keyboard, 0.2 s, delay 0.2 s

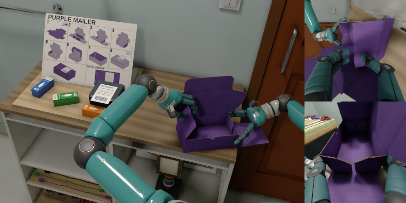R 341 954 983, -89 40 -21, -23 0 97, 126, tips 0 -79 144, 12 74 147, -12 66 146. L 169 857 963, 70 68 22, -70 72 -3, 23, tips 0 21 145, 12 -19 146, -12 -20 147. Base. Camera 995, 2 64 76, 100 -4 0

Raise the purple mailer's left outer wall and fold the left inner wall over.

R> x10 L> d10 f22 w1 j1 x1
